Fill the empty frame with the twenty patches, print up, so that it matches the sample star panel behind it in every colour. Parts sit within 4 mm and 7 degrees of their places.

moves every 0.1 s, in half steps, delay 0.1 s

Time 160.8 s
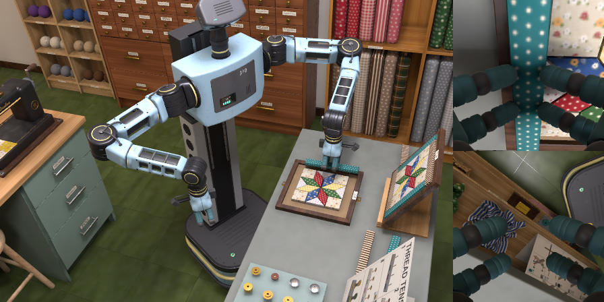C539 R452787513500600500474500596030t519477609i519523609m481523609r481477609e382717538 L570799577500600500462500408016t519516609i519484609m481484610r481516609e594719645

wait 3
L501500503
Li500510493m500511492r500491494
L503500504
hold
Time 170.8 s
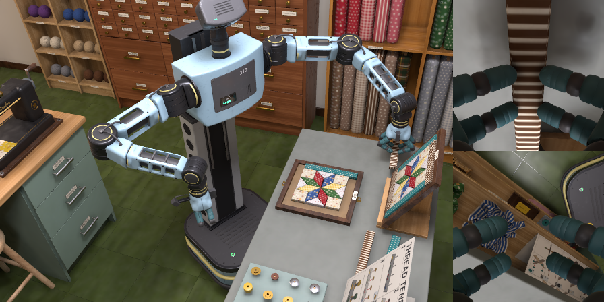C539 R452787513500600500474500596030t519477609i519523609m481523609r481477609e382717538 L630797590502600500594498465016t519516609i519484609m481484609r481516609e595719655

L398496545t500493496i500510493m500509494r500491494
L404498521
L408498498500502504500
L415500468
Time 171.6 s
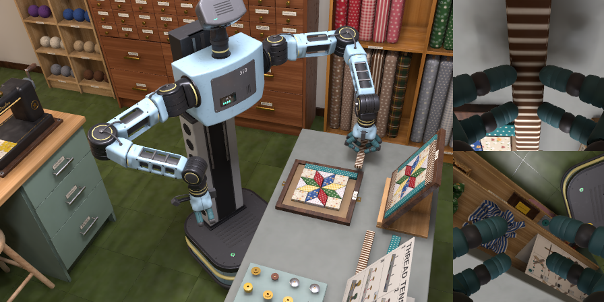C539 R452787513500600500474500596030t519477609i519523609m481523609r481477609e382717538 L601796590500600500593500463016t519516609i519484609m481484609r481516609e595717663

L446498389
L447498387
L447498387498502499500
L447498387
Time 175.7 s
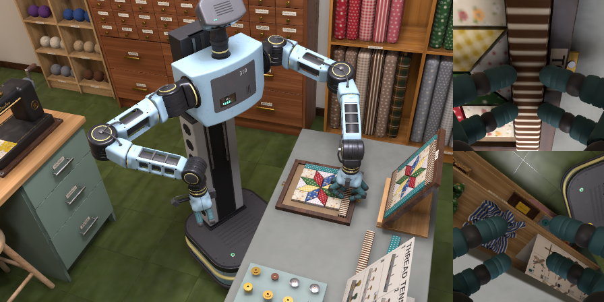C539 R452788513500600500474500596030t519477609i519523609m481523609r481477609e382717539 L578805542500600500592500461016t519516609i519484609m481484609r481516609e581726615

L501494503t500503500i500497500m500497500r500503500
L501484503t500505500i500494500m500494500r500506500
L499474502t500507500i500494500m500494500r500507500
L499458502
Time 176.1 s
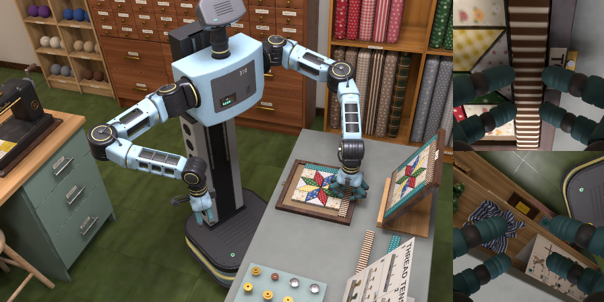C539 R452788513500600500474500596030t519477609i519523609m481523609r481477609e382717539 L578804542500600500592500460021t519518609i519481609m481481609r481518609e581726615

L498446504500502500500
L500446504500504500500
L501454503500506500500
L501472503e501480498
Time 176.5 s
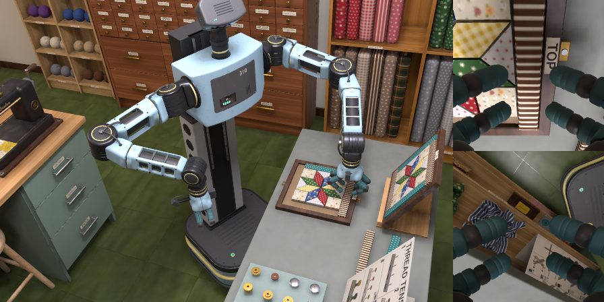C539 R452788513500600500474500596030t519477609i519523609m481523609r481477609e382717539 L578796542500600500591500459030t519523609i519477609m481477609r481523609e582722617

Le498488495
hold
hold
hold
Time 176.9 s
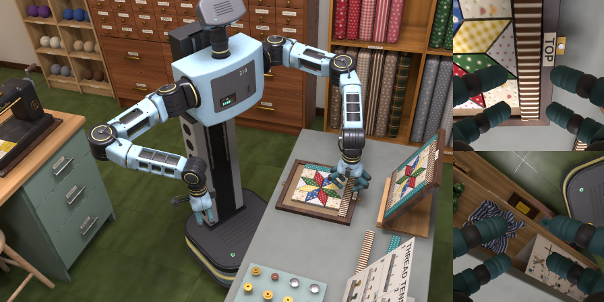C539 R452788513500600500474500596030t519477609i519523609m481523609r481477609e382717538 L578793542500600500591500458030t519523609i519477609m481477609r481523609e583719617

B500499502
B500498507
B499495515
B499492523
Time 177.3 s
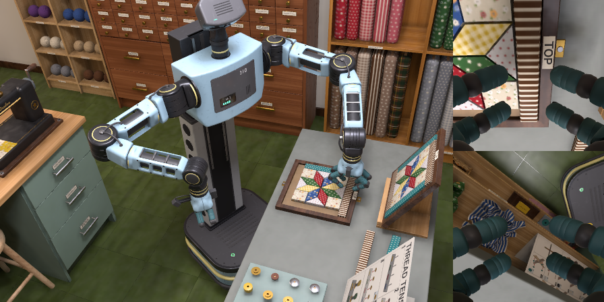C539 R453788513500600500472500596030t519477609i519523609m481523609r481477609e382717538 L579793544500600500591500459030t519523609i519477609m481477609r481523609e583719617

B499489531
B499487538
B499485545
B498483552
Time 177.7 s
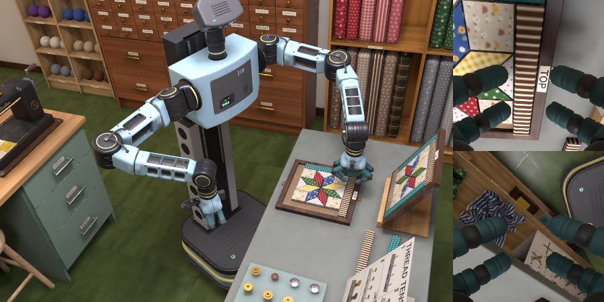C539 R461788509500600500463500593030t519477609i519523609m481523609r481477609e387717528 L583793552500600500595500468030t519523609i519477609m481477609r481523609e580719625

B498481559
B498478564
B499476569
B499475574
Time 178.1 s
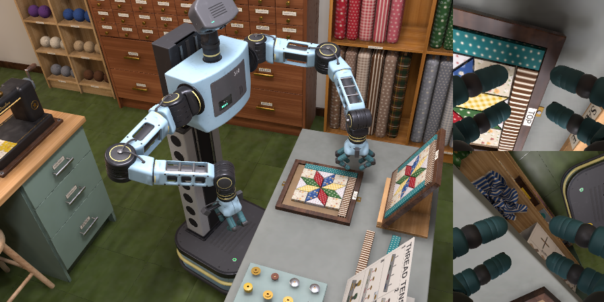C539 R477787505500600500447500585030t519477609i519523609m481523609r481477609e400717511 L589793569500600500599500486030t519523609i519477609m481477609r481523609e573719640

B498474578
B498473580
B498473582
B499472584
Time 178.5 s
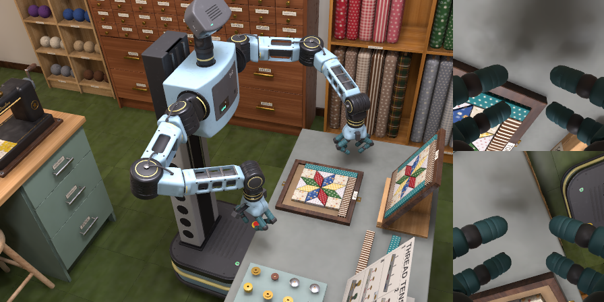C539 R497787504500600500429500570030t519477609i519523609m481523609r481477609e421717492 L591793592500600500600500509030t519523609i519477609m481477609r481523609e560719657

B499471585
B499471584
B498472583
B498473582
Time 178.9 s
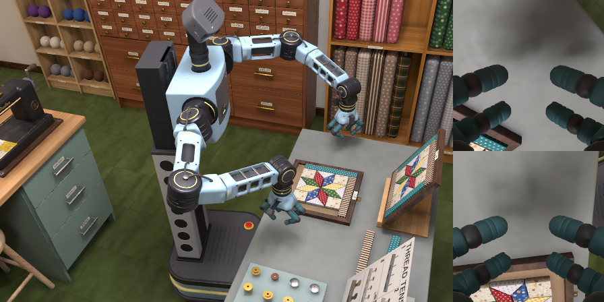C539 R520788508500600500413500550030t519477609i519523609m481523609r481477609e448717477 L589793617500600500594500534030t519523609i519477609m481477609r481523609e542719672

B498474579
B499475576
B499476572
B498477568
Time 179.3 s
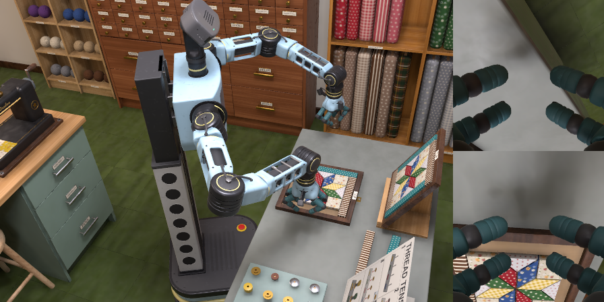C539 R539787517500600500404500528030t519477609i519523609m481523609r481477609e476717471 L580793639500600500584500555030t519523609i519477609m481477609r481523609e522719681

B498479562
B498481556
B499483550
B499485543
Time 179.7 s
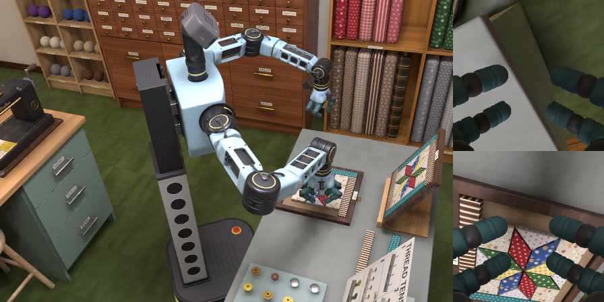C539 R551787526500600500401500511030t519477609i519523609m481523609r481477609e500717470 L570793654500600500573500569030t519523609i519477609m481477609r481523609e505719685

B499488536
B499491529
B499493521
B499496512
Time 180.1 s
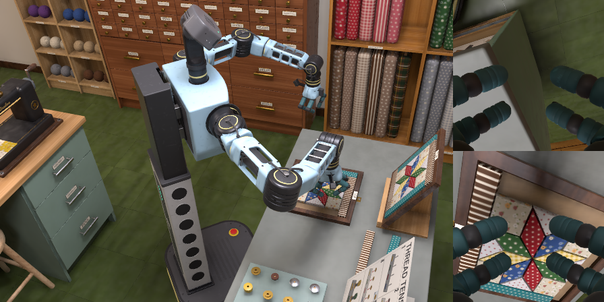C539 R558788533500600500400500501030t519477609i519523609m481523609r481477609e513717471 L564793662500600500565500576030t519523609i519477609m481477609r481523609e494719686

hold
hold
R499498498t500499500i500501500m500501500r500499500 L495500503
R502500484500504500500 L484498506
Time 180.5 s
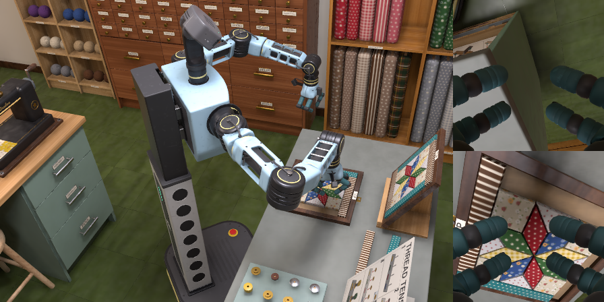C539 R559787534500600500400500499030t519477609i519523609m481523609r481477609e516717472 L563793663500600500564500577030t519523609i519477609m481477609r481523609e492719686

R506504460500508500500 L466496514
R514508427500514500500t500499500m500501500 L436492526
R521512398498518500500 L411492538
R524514376498522500500 L390490546
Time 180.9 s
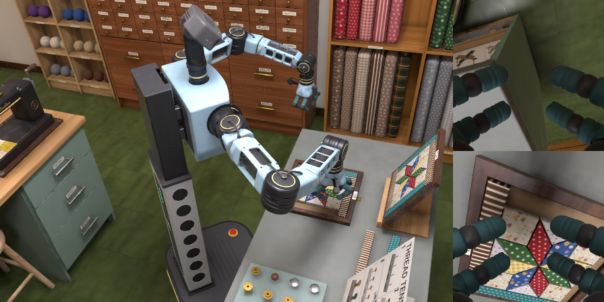C539 R560789526500600501400500504032t519476609i519524609m481524609r481476609e512718470 L557792665500600500564500577030t519523609i519477609m481477609r481523609e488718690

R527516364498526500500 L381490551
R528516359498526500500e446514485 L376490552
R530516357499526498500 L374490554
R530516357499526498500 L374490552
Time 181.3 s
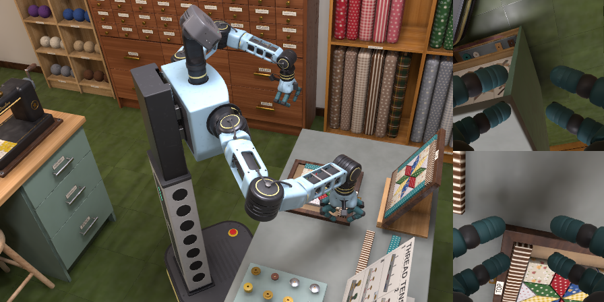C539 R565791503499600501402499518032t519475609i519524609m481524609r481476609e501719466 L538791674501600500564499577030t519523609i519477609m481477609r481523609e472716703

R530518357498526500500 L374490552
R529518361498526500500 L374492552
R528520369498526500500e508502502 L374492554
R521522394497520497500e510504502 L378492553
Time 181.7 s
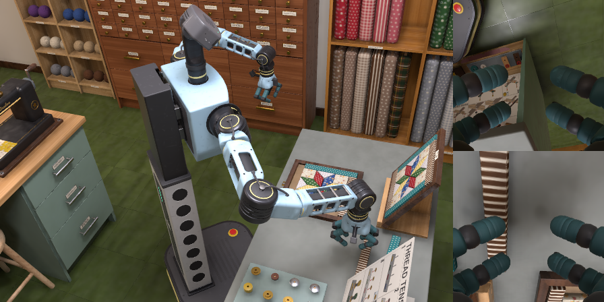C539 R570795480499600501406499533032t519475609i519524609m481524609r481476609e497720465 L517789683501600500564499577030t519523609i519477609m481477609r481523609e450715710

R516522424497514497500 L385490548
R508516457 L406492539
L429496528
R501502494498502500500 L459498517
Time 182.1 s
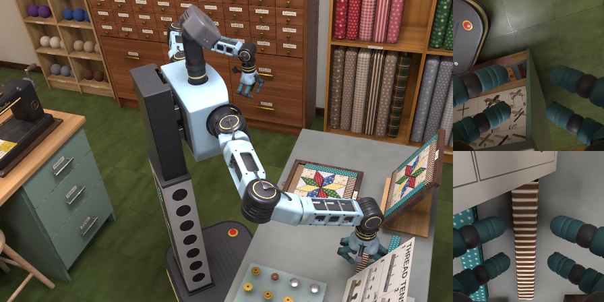C539 R572798467500600501408500540032t519475609i519524609m481524609r481476609e499721466 L500788691501600500564499577030t519523609i519477609m481477609r481523609e428716710

R500500500
hold
hold
L498500501
hold
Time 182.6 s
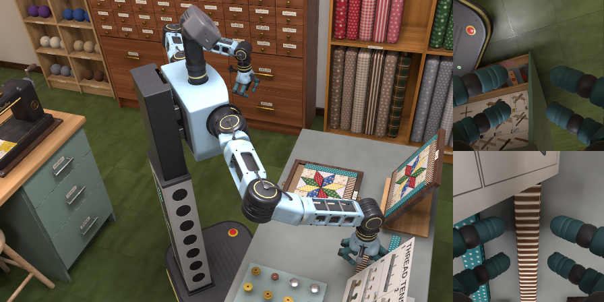C539 R572798467500600500409500541032t519475609i519524609m481524609r481476609e499720466 L496787692500600500564500577030t519523609i519477609m481477609r481523609e423717709

hold
hold
R499498504
hold
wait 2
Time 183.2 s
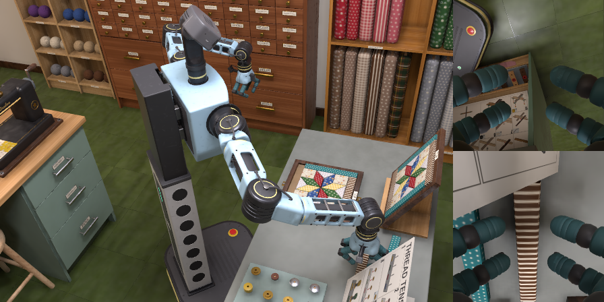C539 R573798468500600500409500541032t519475609i519524609m481524609r481476609e499720466 L496788692500600500564500577030t519523609i519477609m481477609r481523609e423717709

hold
R503506513
R511512529
R521522548
R526530562
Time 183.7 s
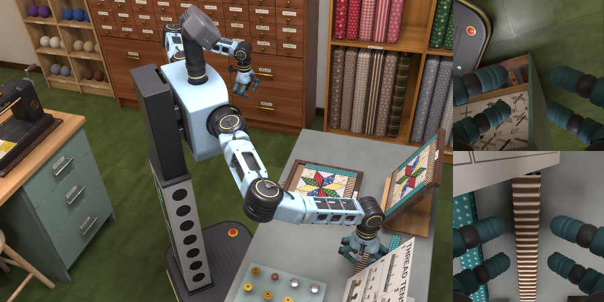C539 R574800470500600500409500541032t519475609i519524609m481524609r481476609e501720466 L496787692500600500564500577030t519523609i519477609m481477609r481523609e423717709

R526534562
R522534555
R512530534
R506526518
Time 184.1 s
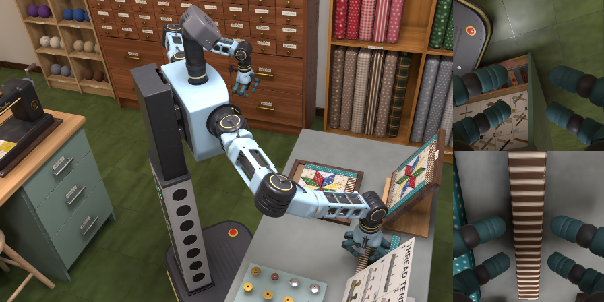C539 R578805480499600499409500541032t519475609i519524609m481524609r481476609e509719469 L496788692500600500564500577030t519523609i519477609m481477609r481523609e423717709

R501518504
hold
R498502500
hold
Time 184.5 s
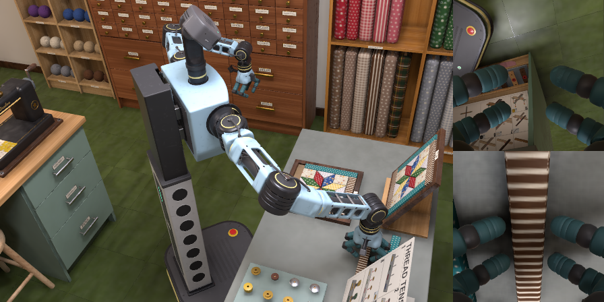C539 R579809481500600500409500541032t519475609i519524609m481524609r481476609e512719470 L496788692500600500564500577030t519523609i519477609m481477609r481523609e423717709

hold
Rt500505500i500495500m500495500r500505500
hold
Rt500505500i500495500m500495500r500505500
Rt500505500i500495500m500495500r500505500
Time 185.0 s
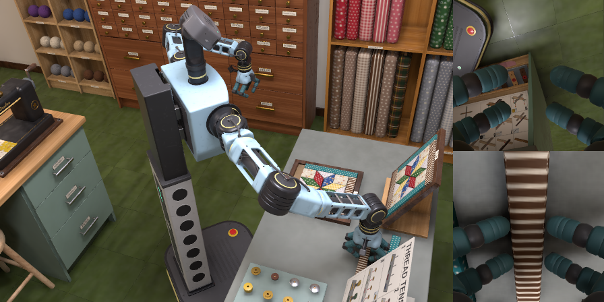C539 R579809481500600500409500541025t519480609i519520609m481521609r481480609e512719470 L496788692500600500564500577030t519523609i519477609m481477609r481523609e423717709

Rt500505500i500495500m500495500r500505500
Rt500505500i500495500m500495500r500505500
Rt500501498i500498498m500498498r500502498
Rt500502497i500495496m500496496r500504496
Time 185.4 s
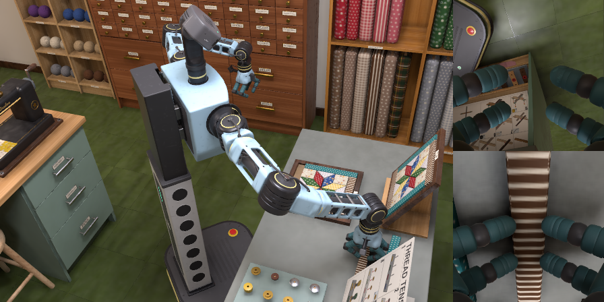C539 R579808481500600500409500541017t519484610i519517610m481517610r481483610e512719470 L496788692500600500564500577030t519523609i519477609m481477609r481523609e423717709

R498494500m500497497
R498480500t500503499i500495498m500496498r500505498
R496462507
R489444518t500504499i500495498m500495498r500506498
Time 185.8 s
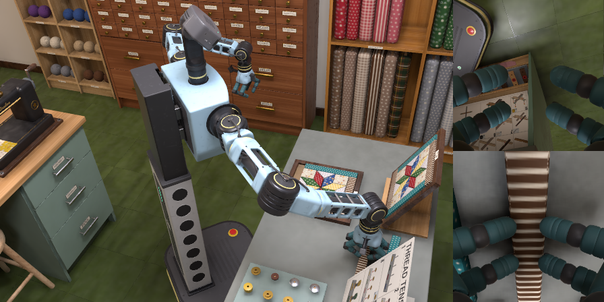C539 R579807481500600500409500541016t519484608i519516609m481516608r481484608e511719469 L496788692500600500564500577030t519523609i519477609m481477609r481523609e423717709

R478440538t500504498i500494496m500494497r500506497
R465448561t500505498i500493496m500493497r500507496
R455462586t500505497i500492495m500492496
R446478602i500491495m500492495r500508495
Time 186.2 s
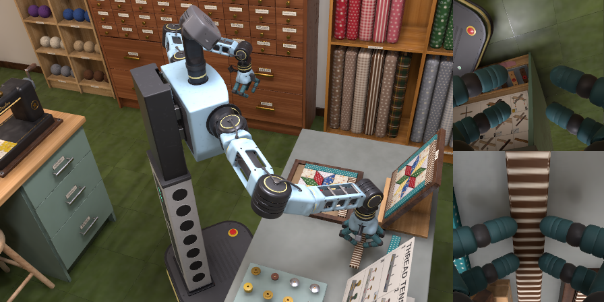C539 R575798488500600500409500541016t519484609i519516609m481516609r481484609e506719468 L496787692500600500564500577030t519523609i519477609m481477609r481523609e423717709

R443490610
R440496611502498500500t500506496i500490493m500491494r500510494
R438498613
R437500614
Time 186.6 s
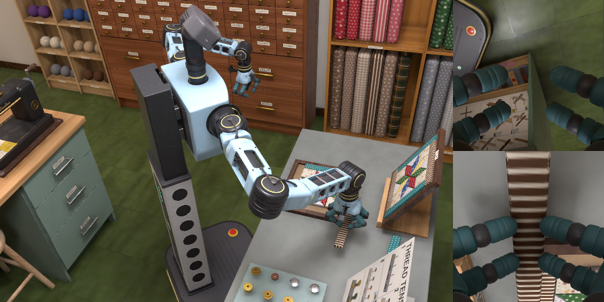C539 R567796506501600499409501540016t519484609i519516609m481516609r481484609e504719467 L496788692500600500564500577030t519523609i519477609m481477609r481523609e423717709

R437500614
R437500614
R440500613
R440500613
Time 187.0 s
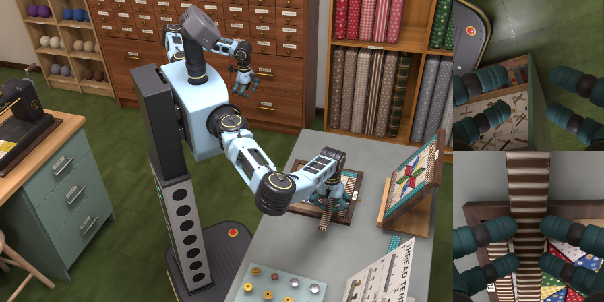C539 R557796525501600499408501540016t519484609i519516609m481516609r481484609e509718469 L496788692500600500564500577030t519523609i519477609m481477609r481523609e423717709

R438500613e575496539
R438498613e584490551
R438498613502498500500
R438500611
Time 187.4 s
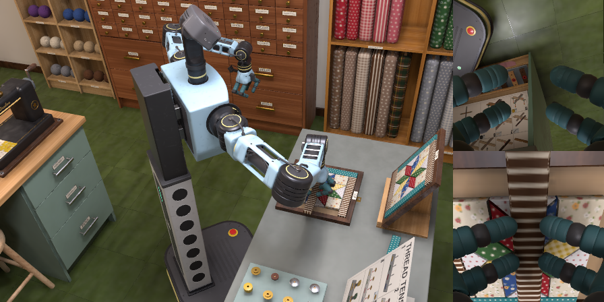C539 R548796544501600500408501540016t519484609i519516609m481516609r481484609e521717475 L496788692500600500564500577030t519523609i519477609m481477609r481523609e423717709

R441504609
R442508605m500490493
R452514589e572498594
R464520565e550504574
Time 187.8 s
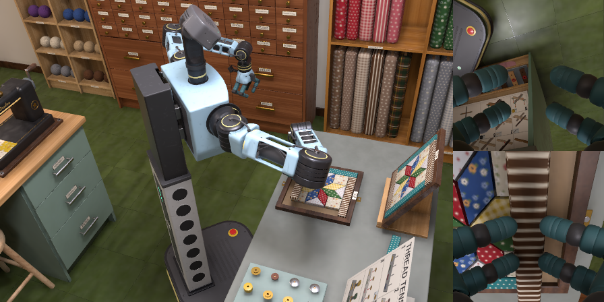C539 R539797562501600499408501539016t519484609i519516609m481516609r481484609e536716488 L496788692500600500564500577030t519523609i519477609m481477609r481523609e423717709

R476520539
hold
hold
hold
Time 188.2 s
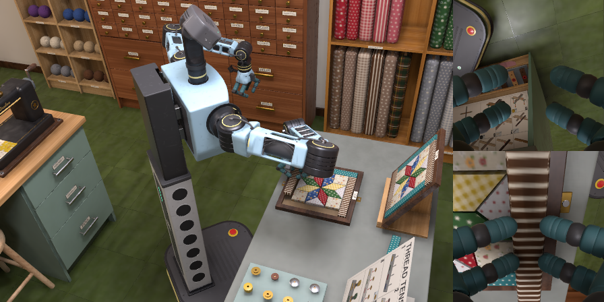C539 R535800569501600500408501539016t519484609i519516609m481516609r481484609e543717498 L496788692500600500564500577030t519523609i519477609m481477609r481523609e423717709

hold
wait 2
R499500498
R499500496
hold
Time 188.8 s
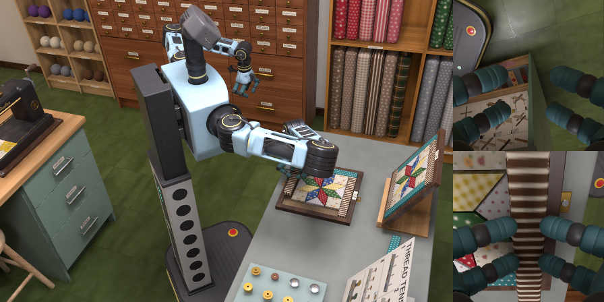C539 R535800569500600500408500539016t519484609i519516609m481516609r481484609e543717498 L496788692500600500564500577030t519523609i519477609m481477609r481523609e423717709

hold
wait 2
R498502500
R499506498
R499510498
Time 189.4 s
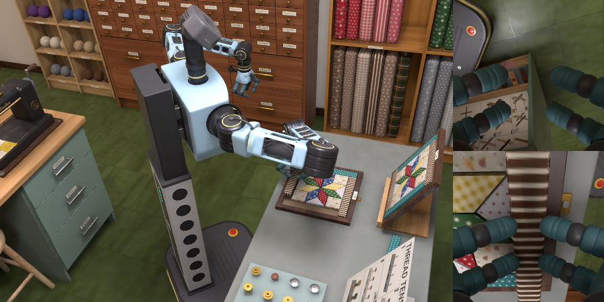C539 R535800569500600500408500539016t519484609i519516609m481516609r481484609e543717498 L496788692500600500564500577030t519523609i519477609m481477609r481523609e423717709

R499512498
R499512498
R499512498
R499512498
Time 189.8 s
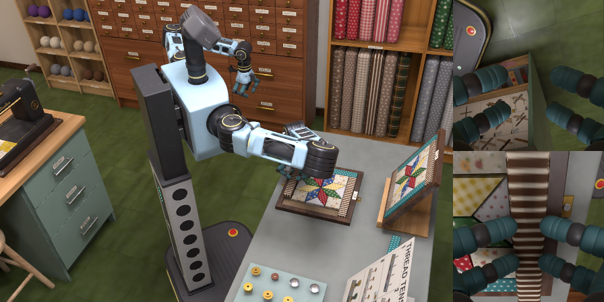C539 R535802569500600500408500539016t519484609i519516609m481516609r481484609e543718498 L496788692500600500564500577030t519523609i519477609m481477609r481523609e423717709

R499512498
R498512500
R500510500
hold
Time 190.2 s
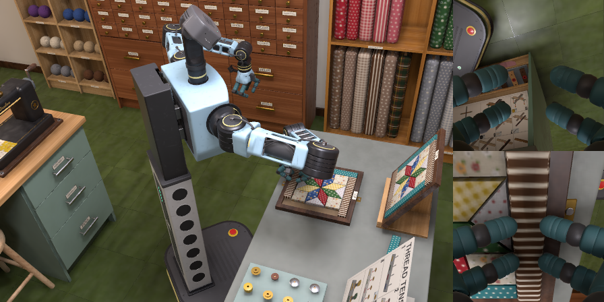C539 R535804568500600500408500539016t519484609i519516609m481516609r481484609e543719499 L496788692500600500564500577030t519523609i519477609m481477609r481523609e423717709

R500502500
R498500500500500500500
hold
hold
Rt500505497i500492494m500492495r500508495
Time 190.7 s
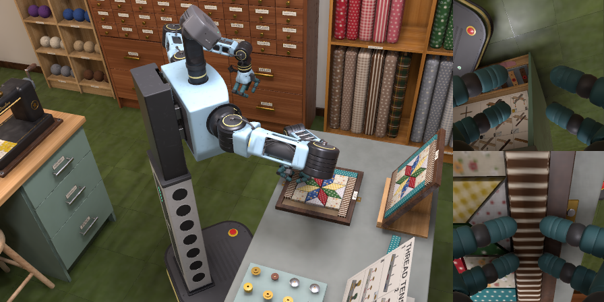C539 R535805569500600500408500539016t519484609i519516609m481516609r481484609e543719499 L496788692500600500564500577030t519523609i519477609m481477609r481523609e423717709

Rt500502499i500497498m500497498r500503498
Rt500499500i500501500m500501500r500499500
Rt500496500i500504500m500504500r500496500
Rt500494500i500506500m500506500r500494500
Rt500492500i500508500m500508500r500492500
R500498498t500495500
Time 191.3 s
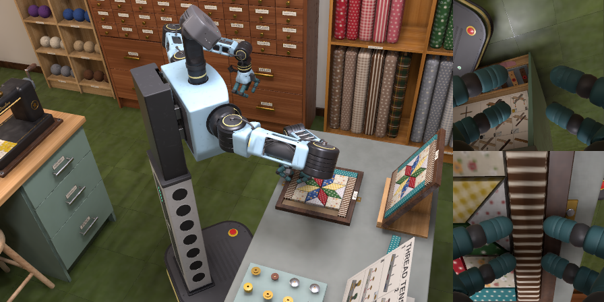C539 R535805569500600500408500539024t519480609i519520609m481520609r481480609e543719499 L496788692500600500564500577030t519523609i519477609m481477609r481523609e423717709

hold
hold
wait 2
R498498500
R498494500
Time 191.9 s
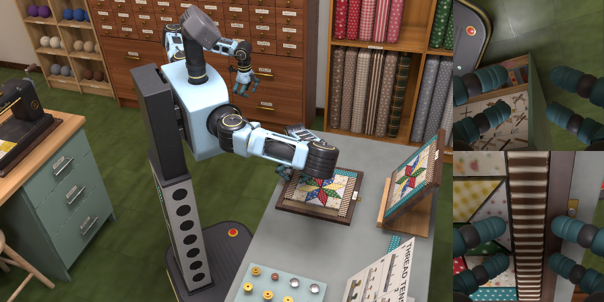C539 R535805569500600500408500539032t519476609i519525609m481525609r481475609e543719499 L496788692500600500564500577030t519523609i519477609m481477609r481523609e423717709

R498482500
R499470494
R508460477
R520460453
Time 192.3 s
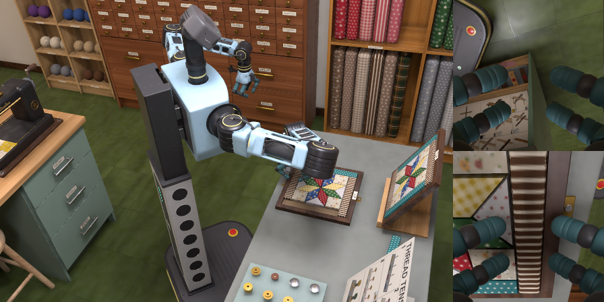C539 R535801568500600500408500539032t519476609i519525609m481525609r481475609e543718498 L496788692500600500564500577030t519523609i519477609m481477609r481523609e423717709

R533466422500502500500
R544478395500504500500
R550488378
R551496372498504500500
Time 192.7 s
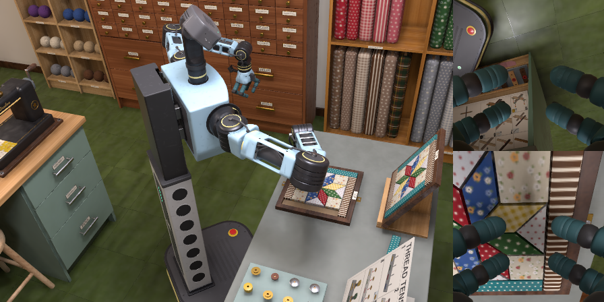C539 R541796555500600501409500541032t519476609i519525609m481525609r481475609e534717486 L496788692500600500564500577030t519523609i519477609m481477609r481523609e423717709

R554500371498504500500
R556500370498504500500
R560500370498504500500
R564500373498504500500
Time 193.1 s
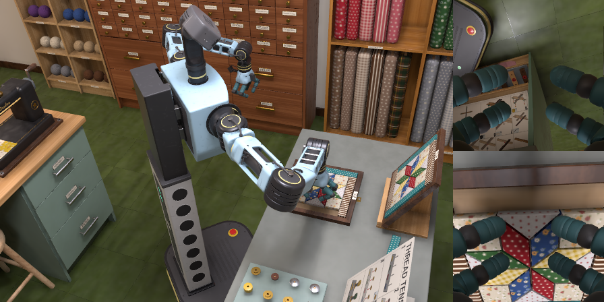C539 R550796534500600501409499542032t519476609i519525609m481525609r481475609e515718472 L496788692500600500564500577030t519523609i519477609m481477609r481523609e423717709

R571500377498504500500e449508481
R574500380498504500500e466508488
R580500383498504500500e487504495
R584500389498504500500e505502503
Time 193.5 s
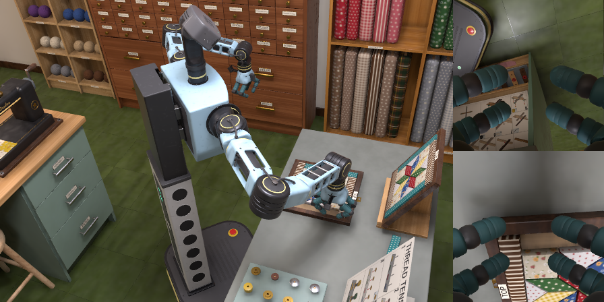C539 R561796514499600501410499544032t519476609i519525609m481525609r481475609e505719467 L496788692500600500564500577030t519523609i519477609m481477609r481523609e423717709

R590500392
R593500395497504497500
R595498397497504497500
R597498398497504497500
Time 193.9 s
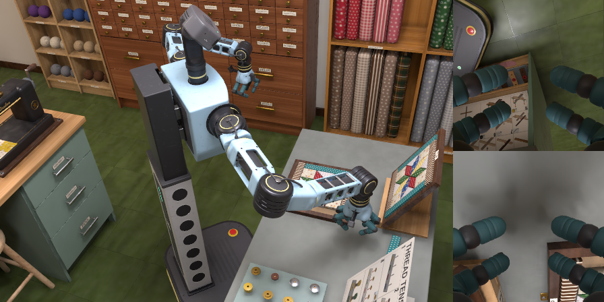C539 R576796496499600501411499546032t519476609i519525609m481525609r481475609e507719468 L496788692500600500564500577030t519523609i519477609m481477609r481523609e423717709

R594500401499504498500
R590504409499504498500
R571508427
R552512447497502497500
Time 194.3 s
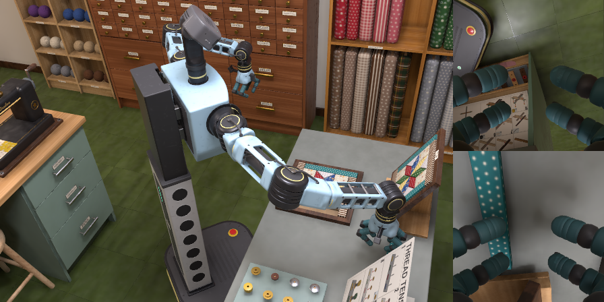C539 R591797480499600501412498548032t519476609i519525609m481525609r481475609e518717473 L496788692500600500564500577030t519523609i519477609m481477609r481523609e423717709

R530510470
hold
hold
hold
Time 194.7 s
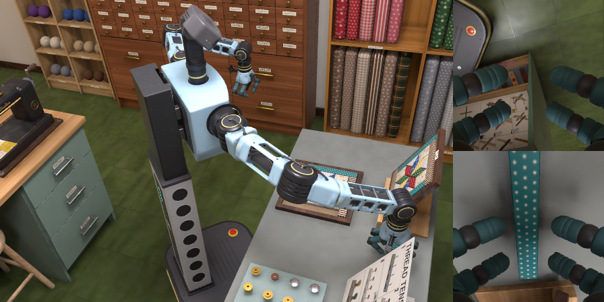C539 R596798475499600501413499549032t519476609i519525609m481525609r481475609e524717477 L496788692500600500564500577030t519523609i519477609m481477609r481523609e423717709

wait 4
R498498501
hold
hold
R498510501
R498524500500498500500
